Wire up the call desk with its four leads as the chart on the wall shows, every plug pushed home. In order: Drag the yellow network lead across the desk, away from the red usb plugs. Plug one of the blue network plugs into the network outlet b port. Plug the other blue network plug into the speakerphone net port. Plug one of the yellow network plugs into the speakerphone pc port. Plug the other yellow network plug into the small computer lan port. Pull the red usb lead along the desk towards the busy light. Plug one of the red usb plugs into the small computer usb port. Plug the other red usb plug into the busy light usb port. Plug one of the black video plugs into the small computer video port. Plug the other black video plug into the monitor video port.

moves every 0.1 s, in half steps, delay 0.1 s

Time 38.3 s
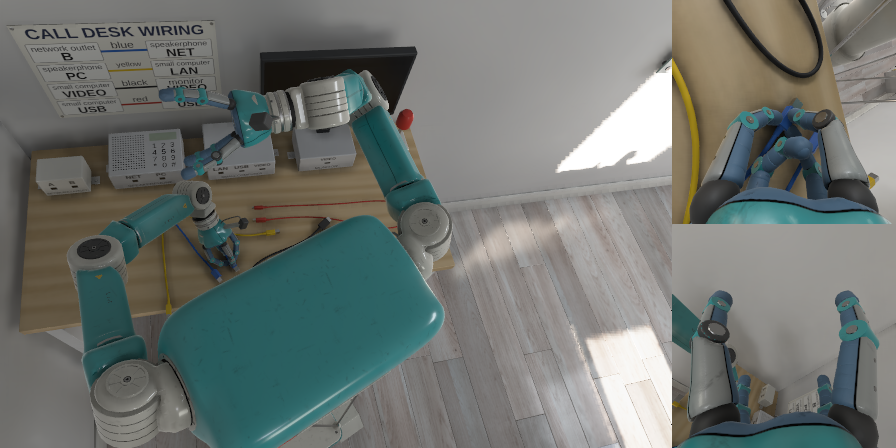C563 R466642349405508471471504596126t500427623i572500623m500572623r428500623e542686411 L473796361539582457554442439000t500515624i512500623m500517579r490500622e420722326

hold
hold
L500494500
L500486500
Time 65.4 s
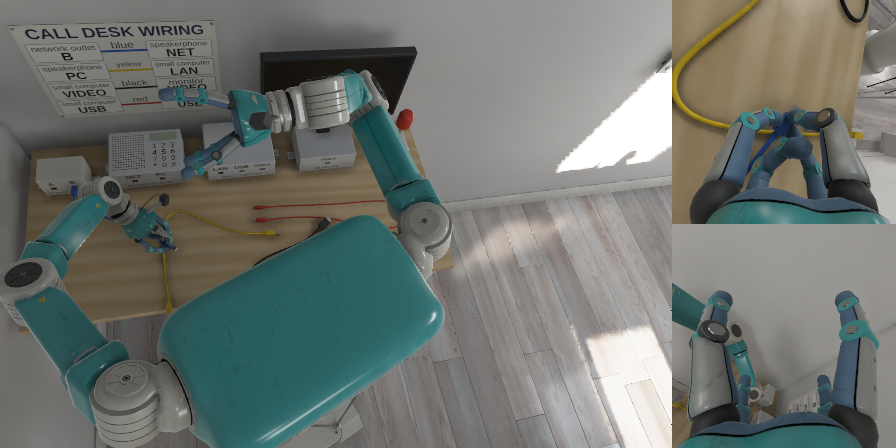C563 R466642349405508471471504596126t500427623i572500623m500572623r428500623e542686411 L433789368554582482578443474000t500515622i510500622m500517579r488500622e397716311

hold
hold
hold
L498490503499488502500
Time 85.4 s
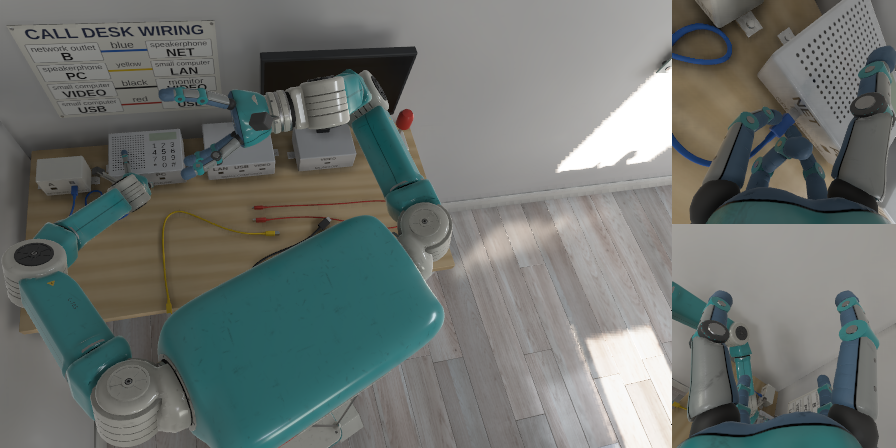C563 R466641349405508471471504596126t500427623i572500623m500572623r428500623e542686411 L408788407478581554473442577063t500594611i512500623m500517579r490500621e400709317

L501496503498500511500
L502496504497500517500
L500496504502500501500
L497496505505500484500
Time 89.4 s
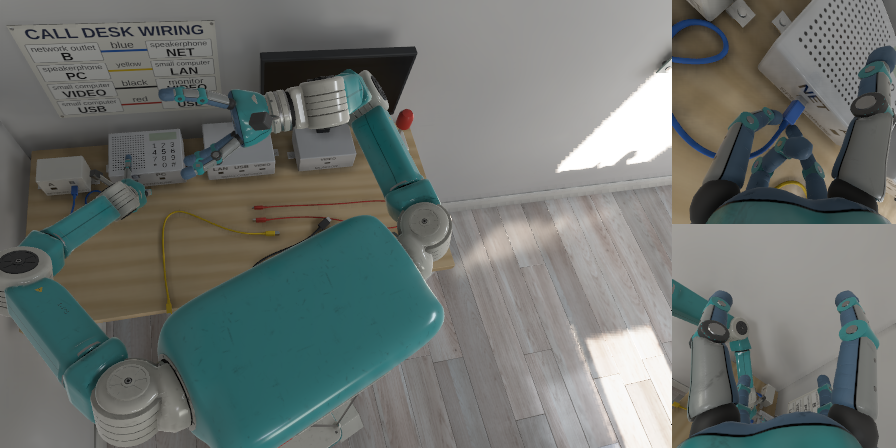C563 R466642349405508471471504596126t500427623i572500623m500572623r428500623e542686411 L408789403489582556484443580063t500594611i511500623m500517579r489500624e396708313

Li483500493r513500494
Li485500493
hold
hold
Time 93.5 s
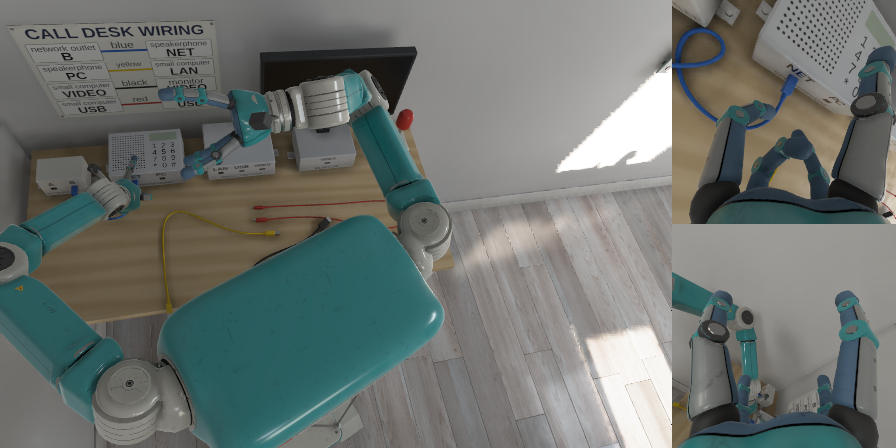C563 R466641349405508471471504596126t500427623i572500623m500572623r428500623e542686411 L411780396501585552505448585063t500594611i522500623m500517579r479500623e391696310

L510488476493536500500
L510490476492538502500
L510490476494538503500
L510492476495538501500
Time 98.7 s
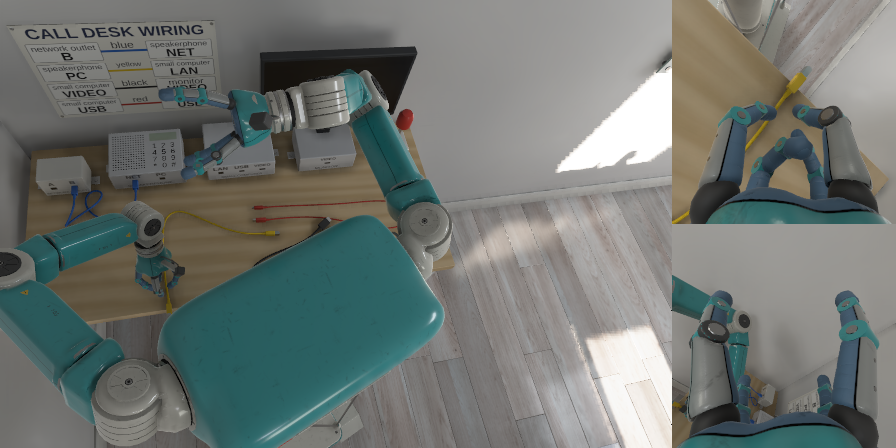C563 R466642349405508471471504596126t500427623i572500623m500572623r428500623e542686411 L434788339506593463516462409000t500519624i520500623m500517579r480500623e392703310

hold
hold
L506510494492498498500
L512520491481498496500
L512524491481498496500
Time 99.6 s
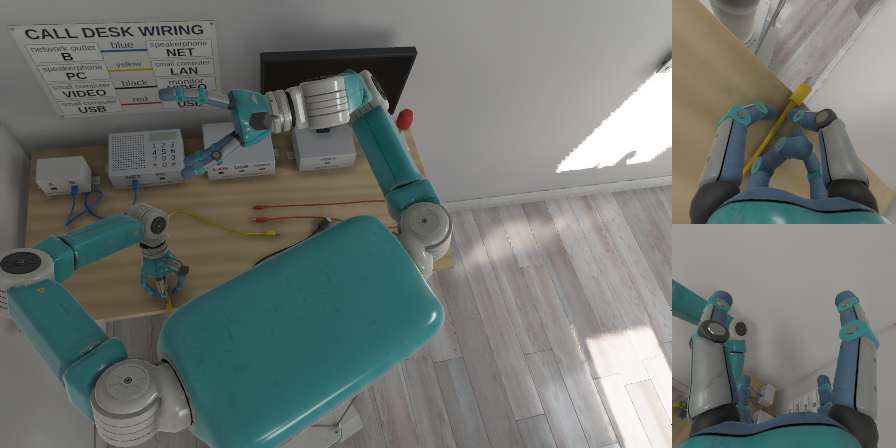C563 R466642349405508471471504596126t500427623i572500623m500572623r428500623e542686411 L437795337510587451517450415000t500515623i520500623m500517579r480500623e396710313

L500504500r500500501
Li500500501r501500502
hold
hold
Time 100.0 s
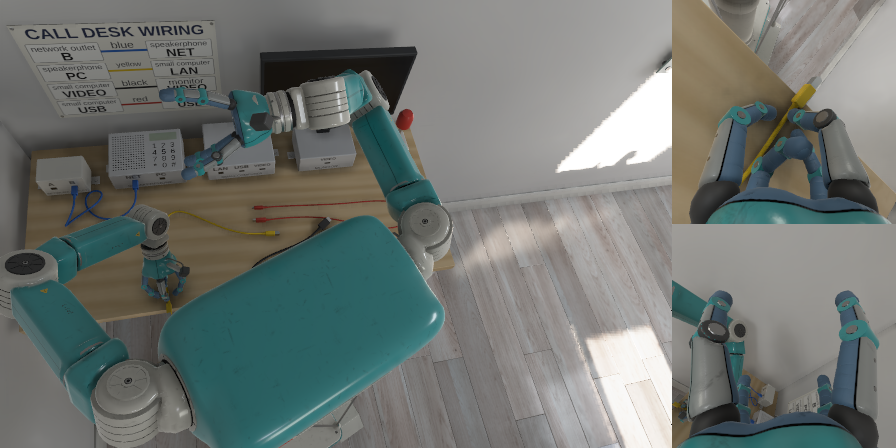C563 R467641349405508471471504596126t500427623i572500623m500572623r428500623e542686411 L437796337510586451517450415000t500515623i520500623m500517579r480500623e397711313

Lr500500502
hold
L503502499i499500500r499500502
L503502499
Li500500499r499500499
Lr498500498
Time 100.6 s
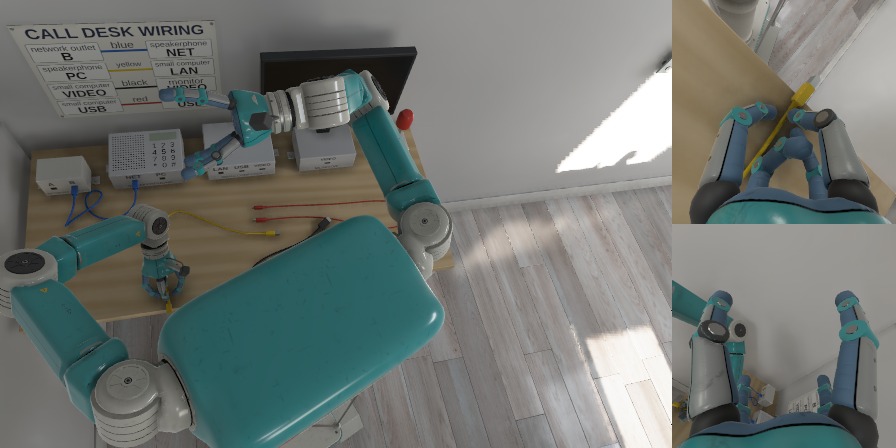C563 R466642349405508471471504596126t500427623i572500623m500572623r428500623e542686411 L436795338510586451517450415000t500515623i520500624m500517579r481500624e397711313

Lr497500497
Lr497500497
Li493500501r505500500
Lt500500499i488500499r511500500
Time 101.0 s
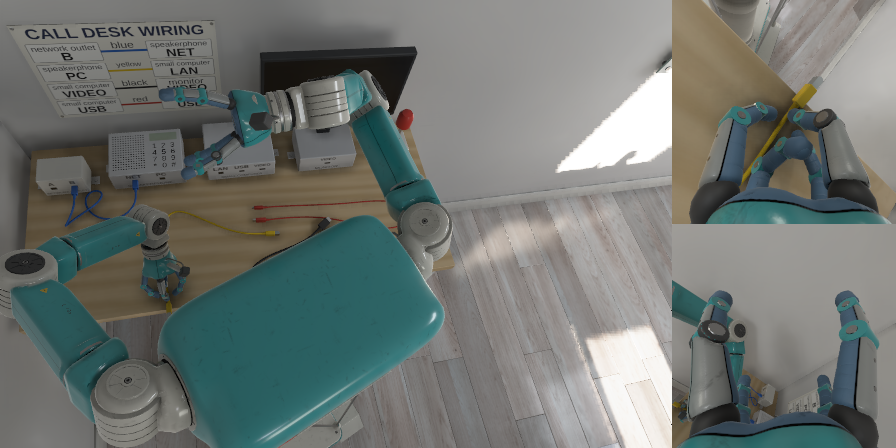C563 R466641349405508471471504596126t500427623i572500623m500572623r428500623e542686411 L437796337510586451517450415000t500515623i519500622m500517579r479500621e397711313

Lr511500501
Lr513500499
Lt500500501i495500499r514500496
L501498498t500500501i496500500r513500497
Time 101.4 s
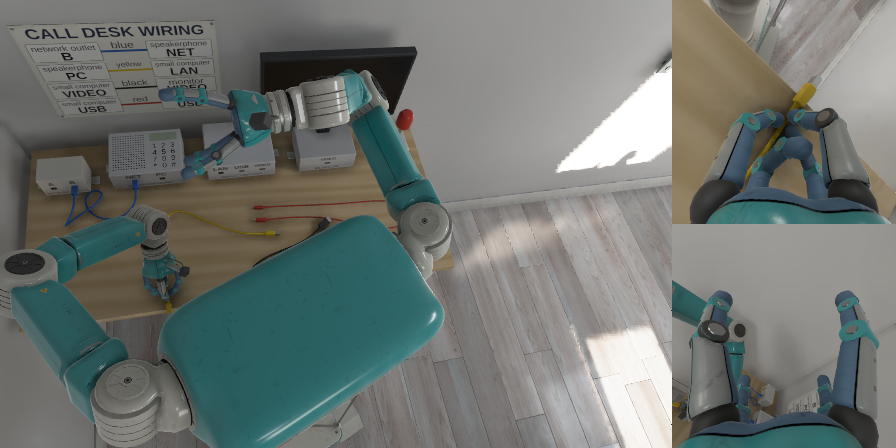C563 R466641349405508471471504596126t500427623i572500623m500572623r428500623e542686411 L437796338510587451517450415000t500515622i508500622m500517579r491500622e397711313

Li496500499r514500495
Li495500499r514500493
Lr517500488
Lr518500487
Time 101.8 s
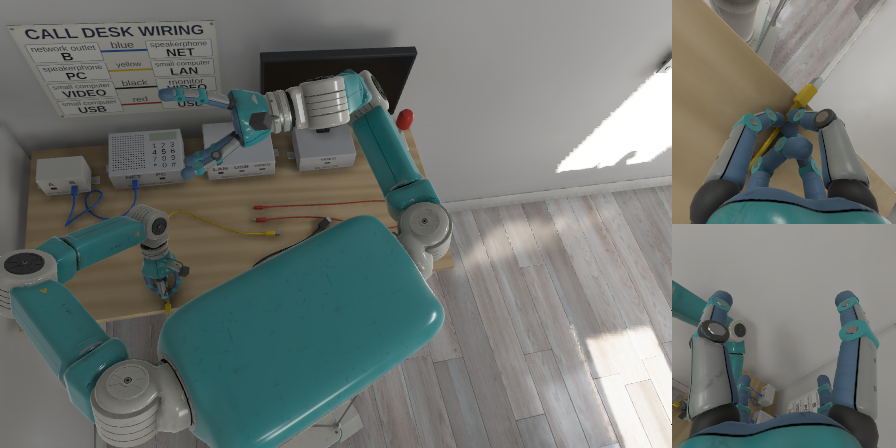C563 R466641349405508471471504596126t500427623i572500623m500572623r428500623e542686411 L436796338510587451517450415000t500515623i508500623m500517579r495500622e397711313

Lr513500490
Lr507500494
Lr505500496
L503498499r505500496
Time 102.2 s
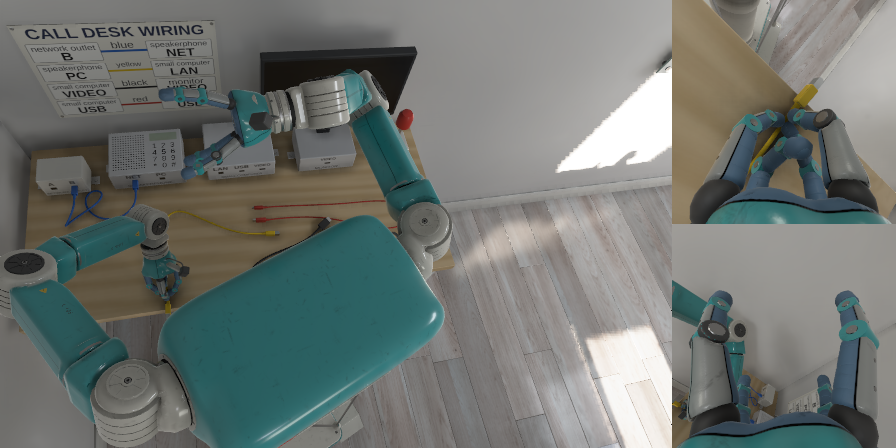C563 R466642349405508471471504596126t500427623i572500623m500572623r428500623e542686411 L437796338510587451517450415000t500515623i508500623m500517579r494500622e397711313

L508492510500496500500
L516484524500490500500i495500498
L528484535500484500500i494500498r506500497
L538490538499480502500
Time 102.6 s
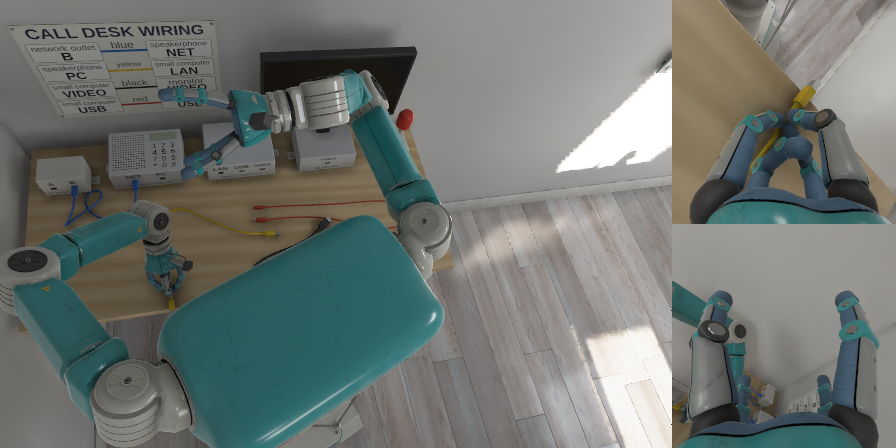C563 R466642349405508471471504596126t500427623i572500623m500572623r428500623e542686411 L439794341513587451521450416000t500515623i507500623m500517579r493500622e398711314

L542494539499478502500
L542498539502478501500r506500496
L538504534502482501500
L530508527500486500500
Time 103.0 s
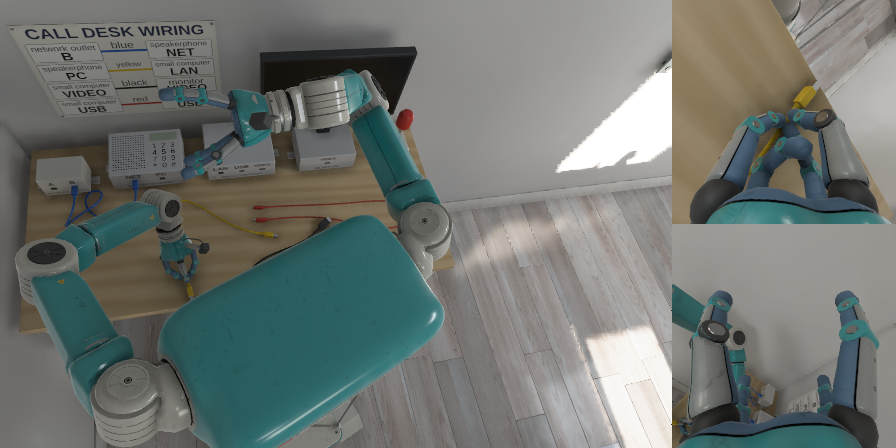C563 R466641349405508471471504596126t500427623i572500623m500572623r428500623e542686411 L448794350520587454535450421000t500515623i506500623m500517579r493500623e404713319

L517506515501492498500
hold
hold
hold
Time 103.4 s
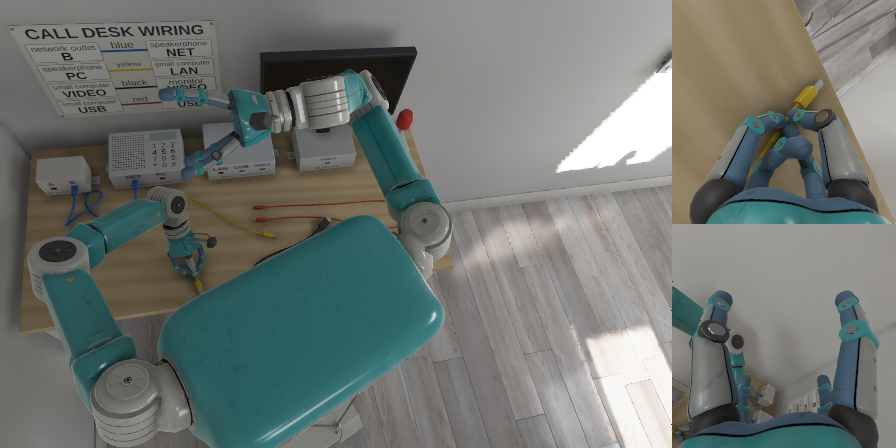C563 R466641349405508471471504596126t500427623i572500623m500572623r428500623e542686411 L451795353522587455538450422000t500515623i506500623m500517579r492500622e407715321

Li505500500r494500501
Li511500500r489500500
hold
Li511500499r487500500
Li513500500r488500501
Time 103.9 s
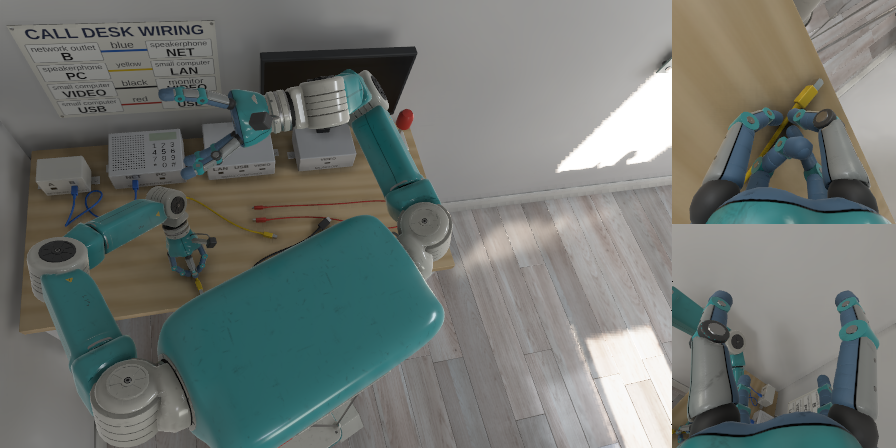C563 R466642349405508471471504596126t500427623i572500623m500572623r428500623e542686411 L451795353522587455538450422000t500515623i513500623m500517579r485500622e407715321

Li511500501
Li508500501
hold
hold
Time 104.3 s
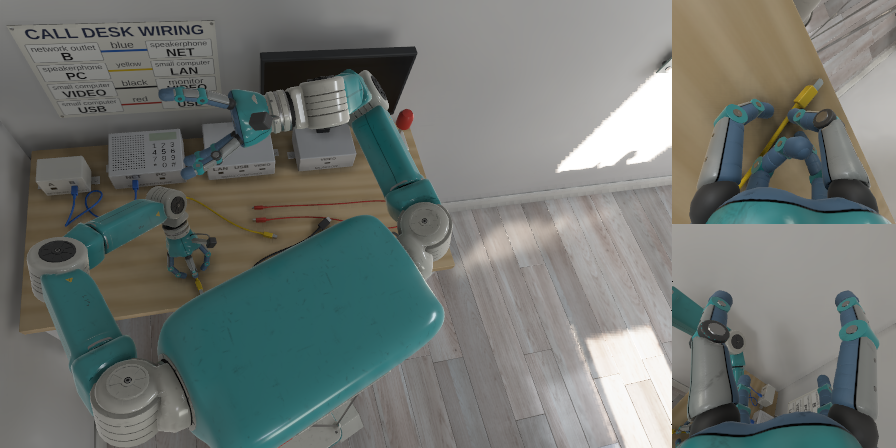C563 R466642349405508471471504596126t500427623i572500623m500572623r428500623e542686411 L451795353522587455538450422000t500515623i525500623m500517579r474500623e407715321

L501484498
L498472496503502502500
L491468495510506506500
L488470493514510508500e476462493
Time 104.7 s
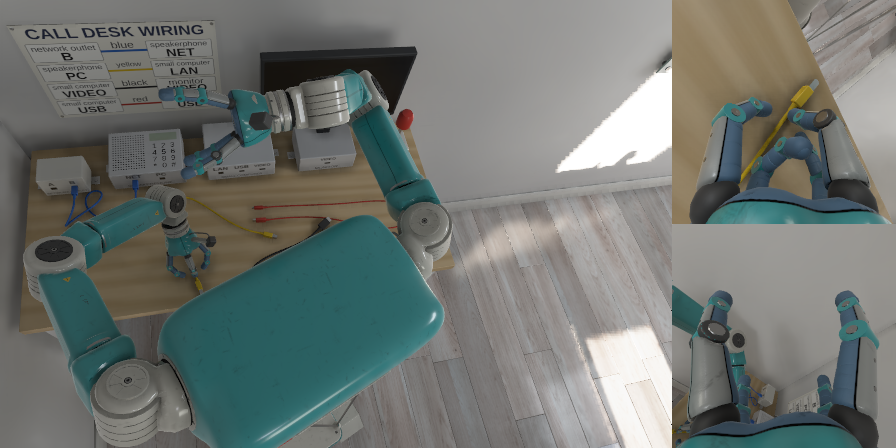C563 R466642349405508471471504596126t500427623i572500623m500572623r428500623e542686411 L451793353521587456538451421000t500515623i526500623m500517579r474500623e406713321

L488476493515510506500e480464495
L491482495513508505500e483476493
L495490497
hold
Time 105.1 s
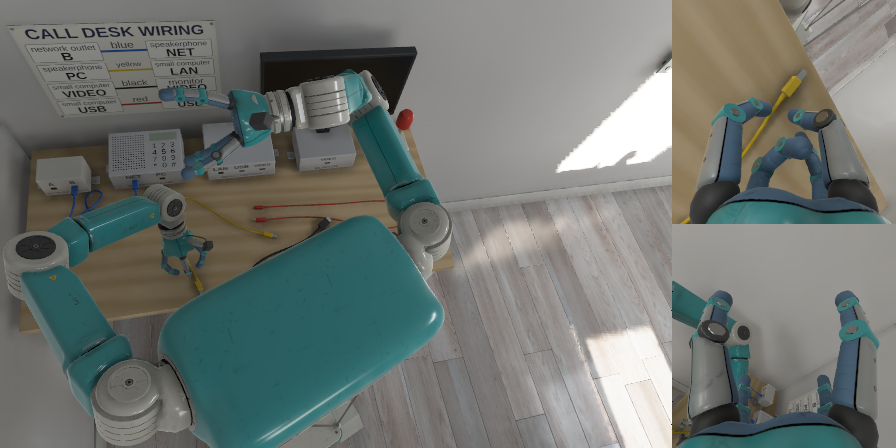C563 R466642349405508471471504596126t500427623i572500623m500572623r428500623e542686411 L448788352514592464535462414000t500515623i526500623m500517579r474500623e401706319

L501498498
hold
L503498495
L511504481502496501500
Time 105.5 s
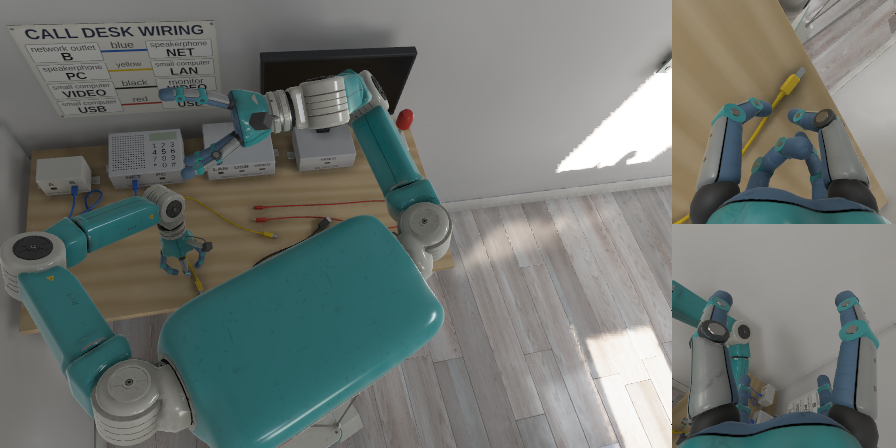C563 R466642349405508471471504596126t500427623i572500623m500572623r428500623e542686411 L448788352514593465534462414000t500515623i526500623m500517579r474500623e401706319

L517512466505492503500
L517520463505490503500
L515524470502492501500
L511524485498494499500
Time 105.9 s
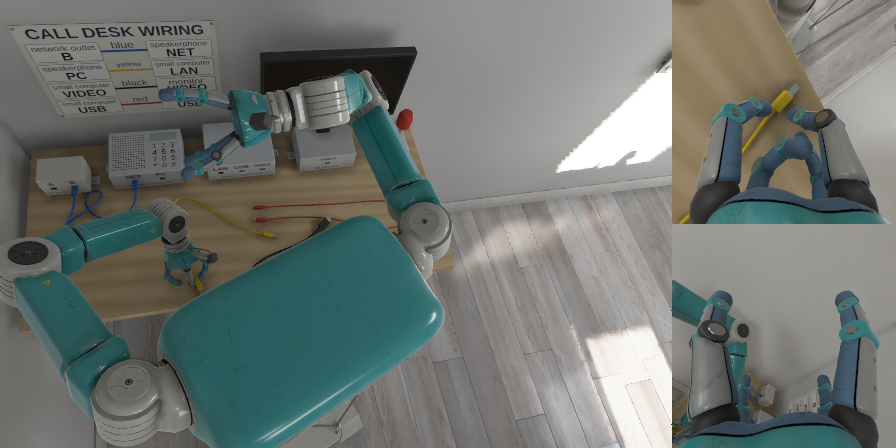C563 R466641349405508471471504596126t500427623i572500623m500572623r428500623e542686411 L451791345514594468540465415000t500515623i526500623m500517579r474500623e399707317

L505520496493496496500
L506510501489498496500
L510500506487498495500
L514498508486498492500
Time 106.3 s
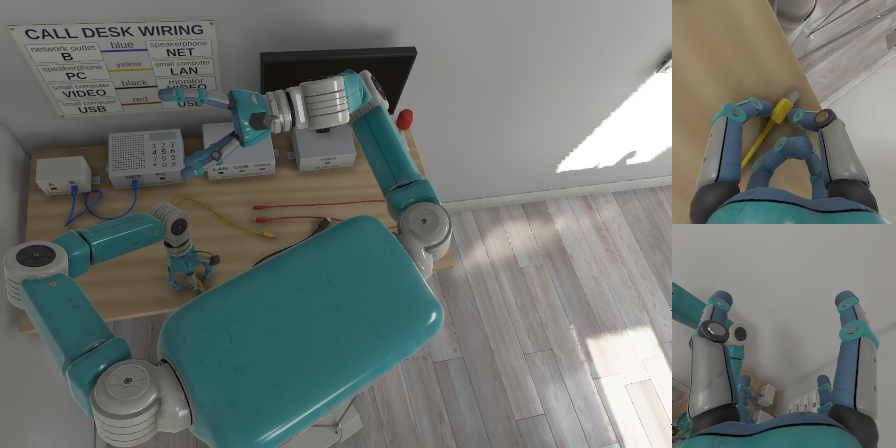C563 R466642349405508471471504596126t500427623i572500623m500572623r428500623e542686411 L453795345518591463541459418000t500515623i526500623m500517579r474500623e401711317

L515498506486498492500
L515498506488498493500
L515500506490498494500
L513502505487498495500
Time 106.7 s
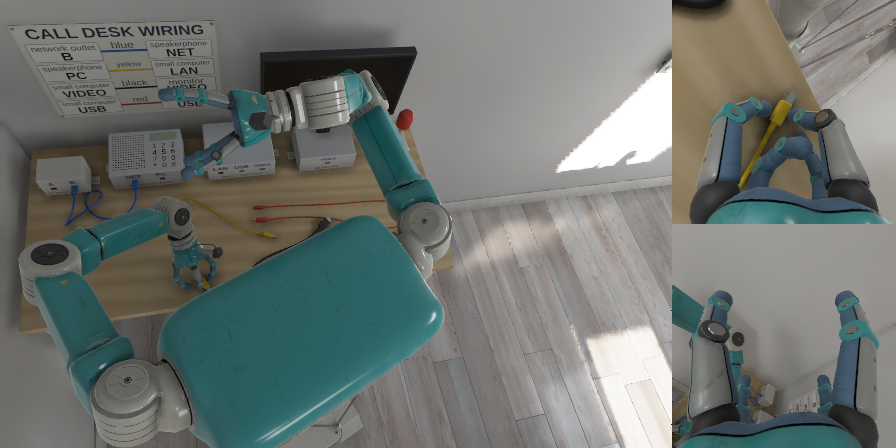C563 R466642349405508471471504596126t500427623i572500623m500572623r428500623e542686411 L456795346523586454540449424000t500515623i526500623m500517579r474500623e405714319

L511502504490498494500
L508500502493498496500
hold
hold
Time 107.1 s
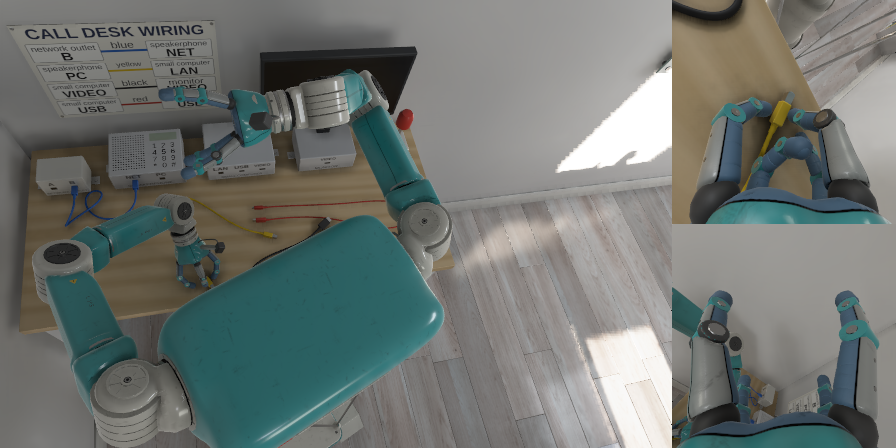C563 R466642349405508471471504596126t500427623i572500623m500572623r428500623e542686411 L458796347527582449539442428000t500515623i526500623m500517579r473500623e408717321

L501500498r501500500
L501502498
hold
L501502498
Li501500500
hold
L501502498502500501500r501500500
L499498497507500504500
L500494496515500506500i501500501
L499492495520500509500
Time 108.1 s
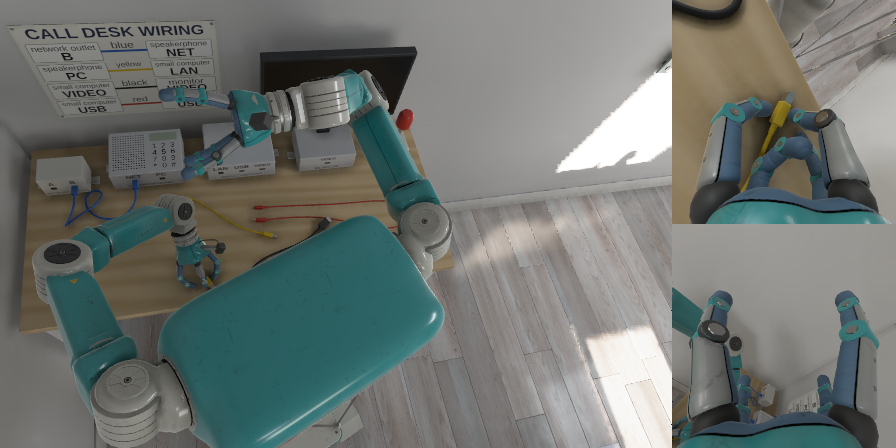C563 R466642349405508471471504596126t500427623i572500623m500572623r428500623e542686411 L458796347526583450540444427000t500515623i527500623m500517579r474500623e408717321

L497488494522500510500i499500500r499500500
L499488495519500511500
L500488496516500509500
hold
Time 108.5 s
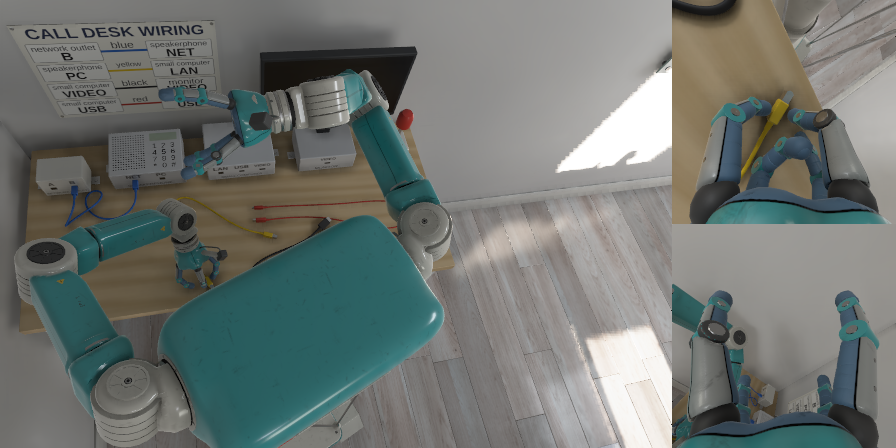C563 R466641349405508471471504596126t500427623i572500623m500572623r428500623e542686411 L457794346519591463543459420000t500515623i527500623m500517579r474500623e403712319

hold
hold
Li508500500r499500500
hold
hold
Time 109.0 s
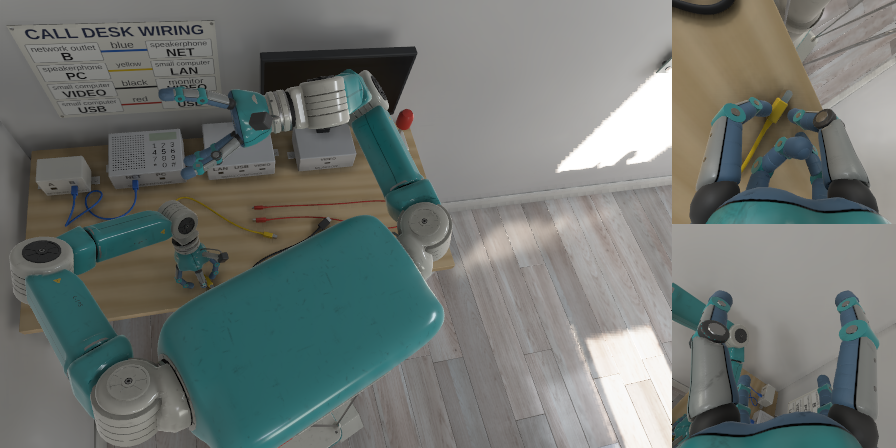C563 R466642349405508471471504596126t500427623i572500623m500572623r428500623e542686411 L457794346518593467544462418000t500515623i527500623m500517579r473500623e402710319

Li504500500r499500500
hold
hold
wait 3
L499498497509492505500
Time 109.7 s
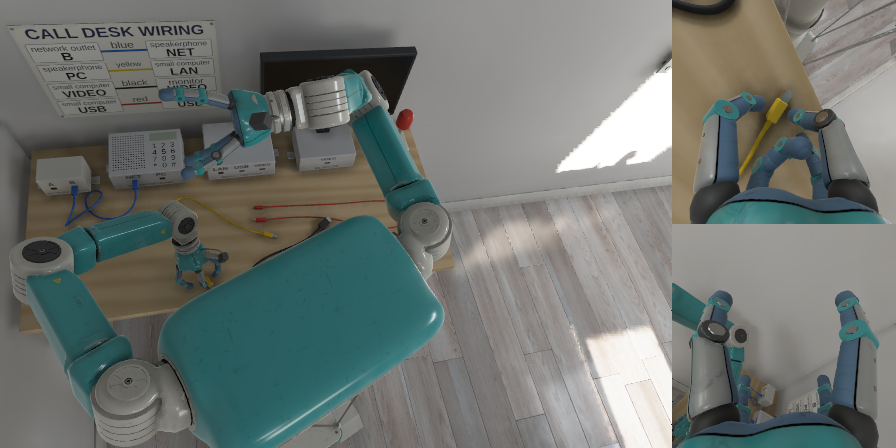C563 R466642349405508471471504596126t500427623i572500623m500572623r428500623e542686411 L457794346518593466544462418000t500515623i535500623m500517579r472500623e402710319

L498500496517486510500
L496500495521484512500e487478495
L499500495521484515500
L500502496523486516500
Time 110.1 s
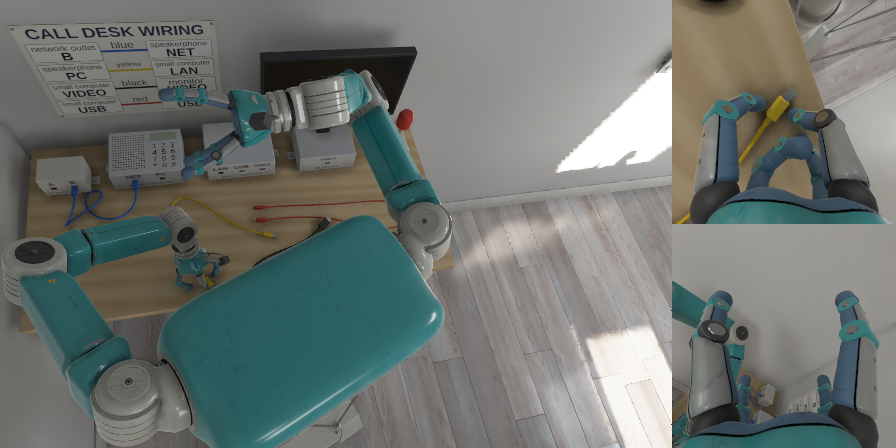C563 R466641349405508471471504596126t500427623i572500623m500572623r428500623e542686411 L457794346514596478552473419000t500515623i535500623m500517579r472500623e400707318

L502504497521490515500
L503502499512494507500
L507498504500496500500
L508496507487496490500
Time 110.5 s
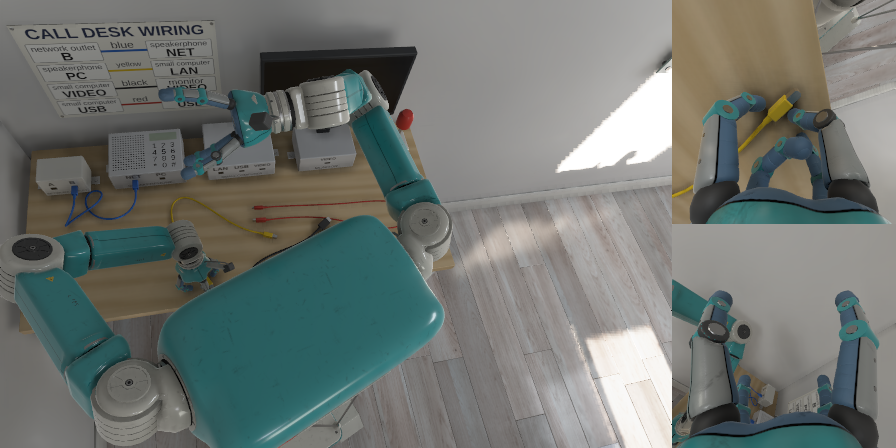C563 R466642349405508471471504596126t500427623i572500623m500572623r428500623e542686411 L456795346506599492560490421000t500515623i535500623m500517579r472500623e400705318

L509492508480498483500
L509490508478498482500
L509494508480498483500
L510496511480498483500
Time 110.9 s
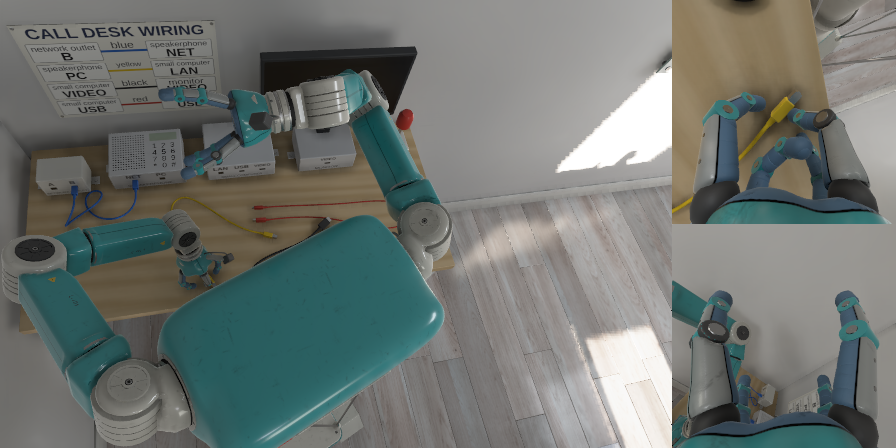C563 R466642349405508471471504596126t500427623i572500623m500572623r428500623e542686411 L458794347516597480560474425000t500515623i535500623m500517579r472500623e401707318

L511500509480500483500
L511504509481500482500
L511506509481498482500
L509506505481498484500
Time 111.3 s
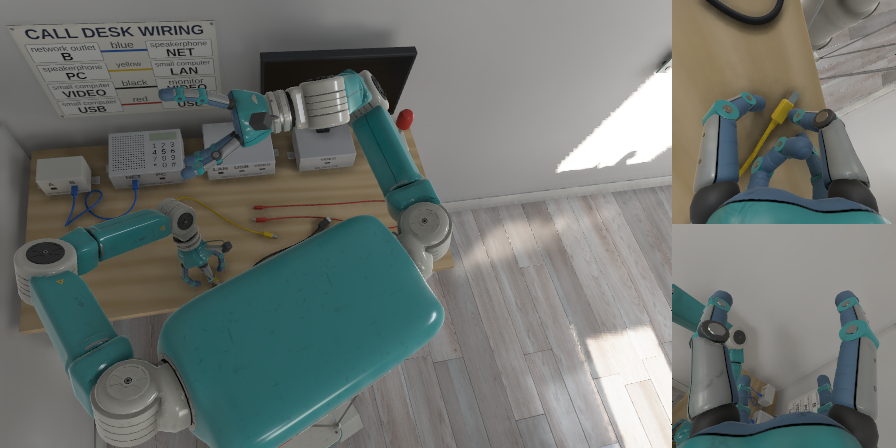C563 R466642349405508471471504596126t500427623i572500623m500572623r428500623e542686411 L461795349529589466556455431000t500515623i535500623m500517579r472500623e404713319

L505506503485498486500
Lt500500499
L503500499498500499500t500500499
hold
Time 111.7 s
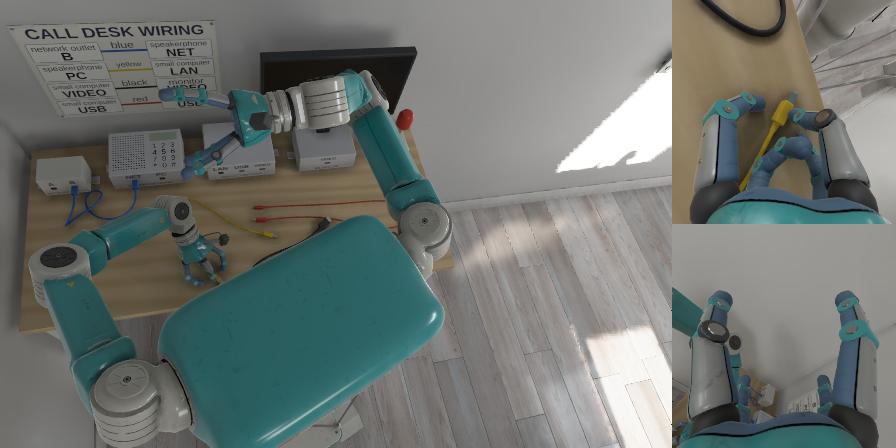C563 R466641349405508471471504596126t500427623i572500623m500572623r428500623e542686411 L462796350537582456552443437000t500515623i535500623m500517579r472500623e407718320

hold
L501490498504498505500t500499500
L503480499509496508500t500499501r500500501
L505480503514494513500
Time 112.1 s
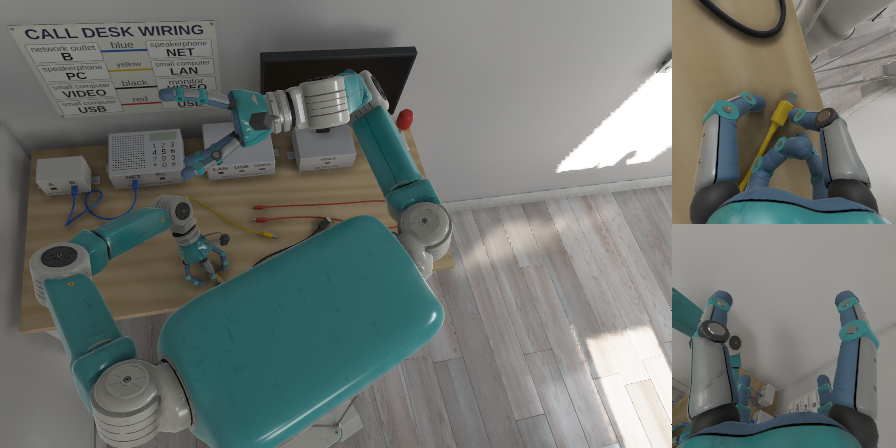C563 R466642349405508471471504596126t500427623i572500623m500572623r428500623e542686411 L462795350537583457553444437000t500515623i535500623m500517579r472500623e407717320

L509484505518492517500r501500500
L507488504518492517500
L508492502515494514500r500500499
Lt500501500
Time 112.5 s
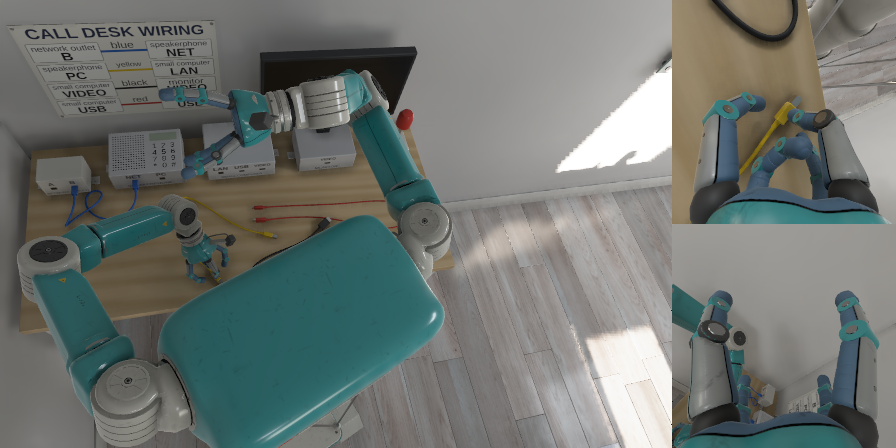C563 R466641349405508471471504596126t500427623i572500623m500572623r428500623e542686411 L463792352529591469562458434000t500514623i535500623m500517579r472500623e404711320

hold
hold
hold
L501496498i494500500r493500500
hold
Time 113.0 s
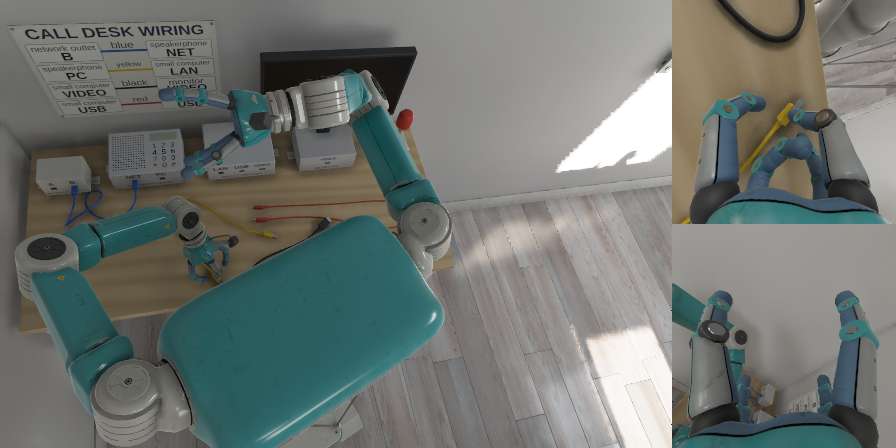C563 R466642349405508471471504596126t500427623i572500623m500572623r428500623e542686411 L464792352527592473564462433000t500515624i535500623m500517579r472500623e404710321

L500496500502500501500i494500500
hold
L501498498r499500500
hold
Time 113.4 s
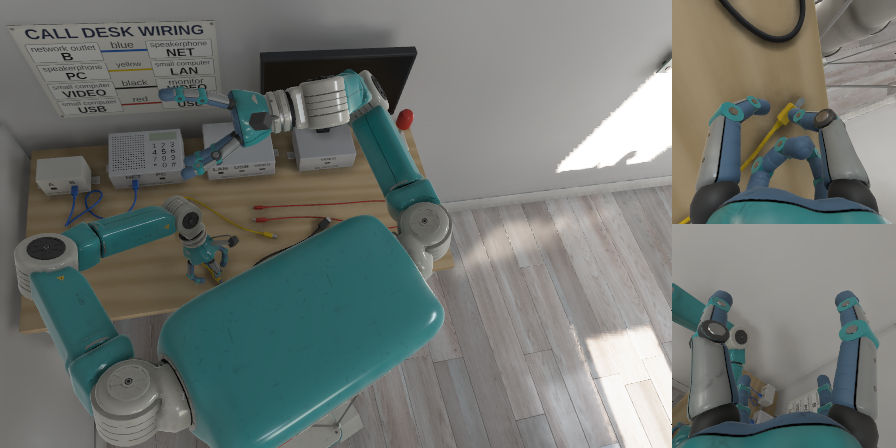C563 R466642349405508471471504596126t500427623i572500623m500572623r428500623e542686411 L464792352526593473564463433000t500515624i528500623m500517579r465500623e404710321

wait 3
L506498501507500509500
L511500504514500515500
L517500507519500518500
L517502507520500521500
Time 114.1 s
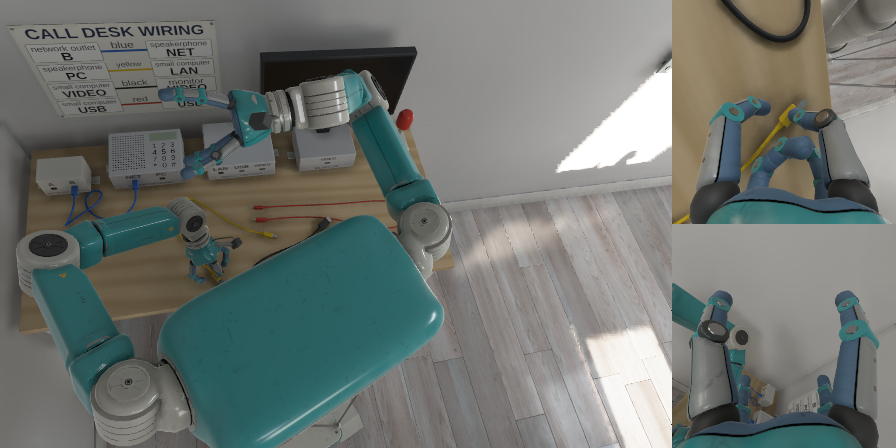C563 R466642349405508471471504596126t500427623i572500623m500572623r428500623e542686411 L465792353521595478566470431000t500515624i528500623m500517579r465500623e405708322

L511508504518502520500
L505514499516502516500
L500510496509502508500
L496504495500502500500
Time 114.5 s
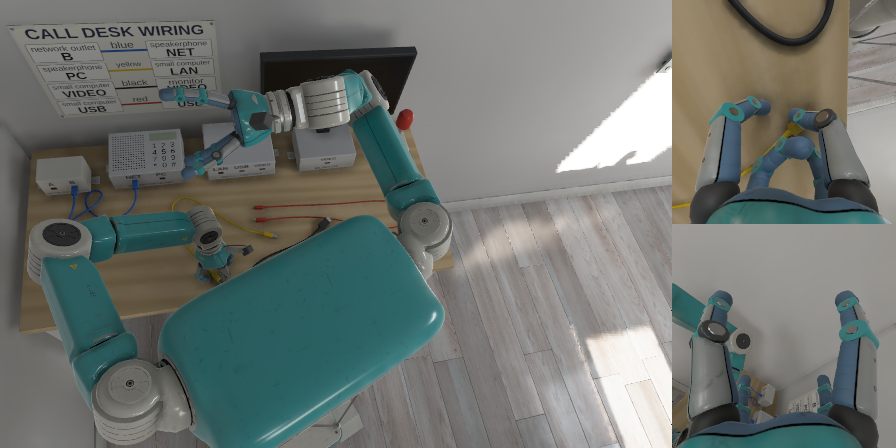C563 R466642349405508471471504596126t500427623i572500623m500572623r428500623e542686411 L467795354507599492568489428000t500515624i528500623m500517579r465500623e409706326

L492498493492502493500
L494492494486502487500
L493490496486502485500
L493492496486502487500e491504492
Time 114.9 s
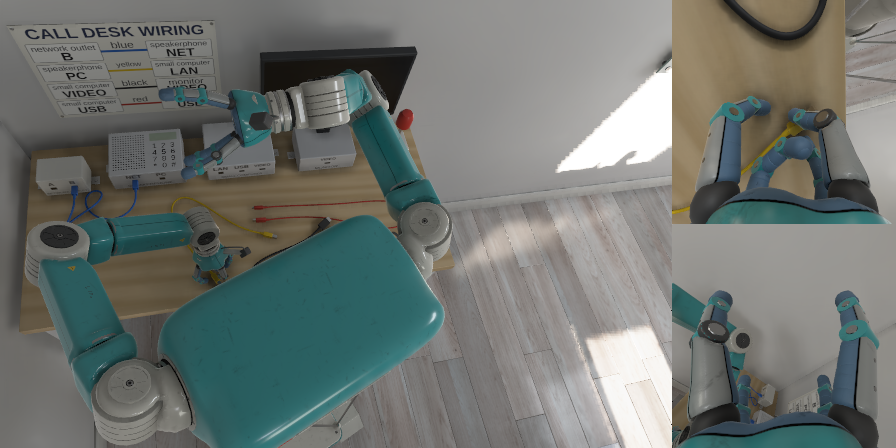C563 R466642349405508471471504596126t500427623i572500623m500572623r428500623e542686411 L466795353511599487566483427000t500515624i528500623m500517579r465500623e408706325

L496496495491500492500e497500498
hold
hold
hold
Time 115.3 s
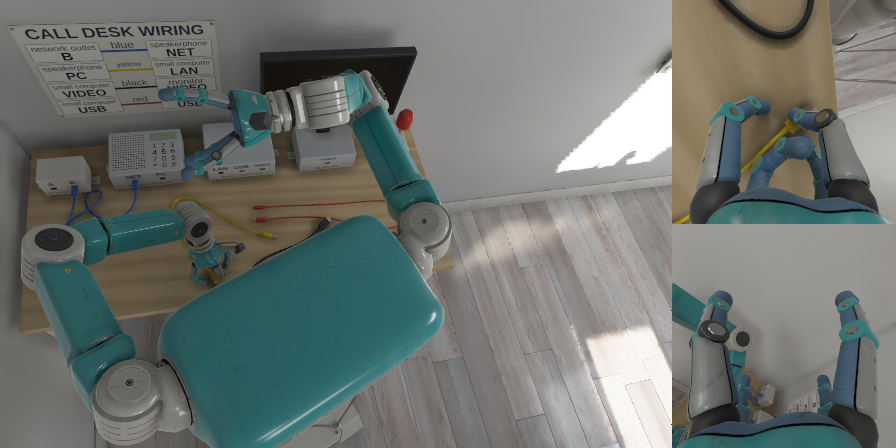C563 R466642349405508471471504596126t500427623i572500623m500572623r428500623e542686411 L465794352517596480565474429000t500515624i528500623m500517579r465500623e407707324

L498496499496504495500
L495498497492508490500
L493498496488510488500
L495498497489510491500
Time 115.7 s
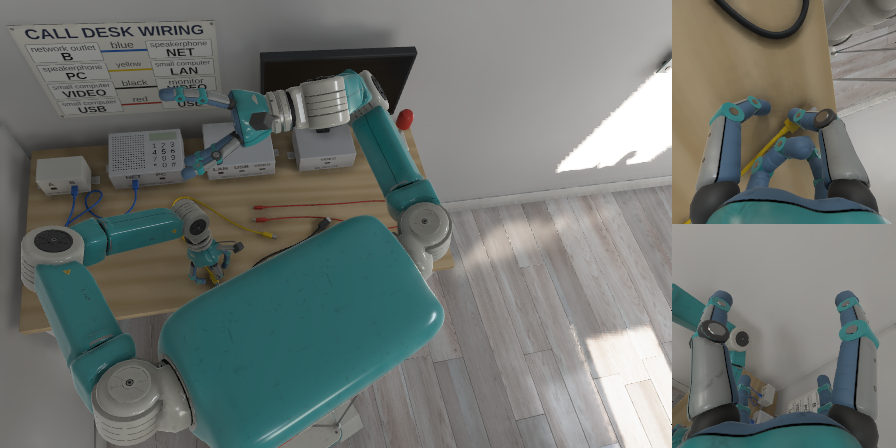C563 R466641349405508471471504596126t500427623i572500623m500572623r428500623e542686411 L464794352520595477562469428000t500515624i528500623m500517579r465500623e406708323

L499498497494506494500
L501498498
hold
hold
